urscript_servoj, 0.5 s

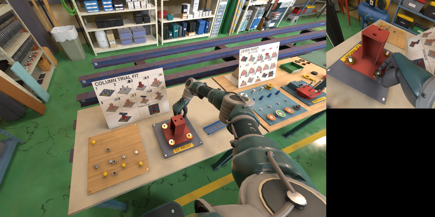R joints 62 40 -80 40 117 -91 -94, 518 -292 917, -34 -3 -94, -8 100 0, 6, tips 15 32 124, 15 62 125, 6 43 70, -10 40 62, -21 40 56. Torso joints 839. Base. Head -20 49. Camera 127 -31 1556, 61 -22 -76, -34 -94 0
servoj([1.0902, 0.6919, -1.3938, 0.7007, 2.0500, -1.5940, -1.6384])
rq_move(238)
set_thumb([0.015, 0.032, 0.124])
set_index([0.015, 0.062, 0.125])
set_middle([0.006, 0.043, 0.070])
set_ring([-0.010, 0.040, 0.062])
set_little([-0.021, 0.040, 0.056])
set_torso([0.839])
set_base([0.000, 0.000, 0.0000])
set_head([-0.3492, 0.8588])

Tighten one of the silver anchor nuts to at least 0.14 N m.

servoj([0.9783, 0.9285, -1.3288, 1.0253, 2.1714, -1.2070, -1.1995])
rq_move(255)
set_thumb([0.017, 0.053, 0.116])
set_index([0.019, 0.042, 0.117])
set_middle([0.006, 0.043, 0.065])
set_ring([-0.010, 0.040, 0.058])
set_little([-0.021, 0.041, 0.052])
set_base([0.000, 0.000, -0.0001])
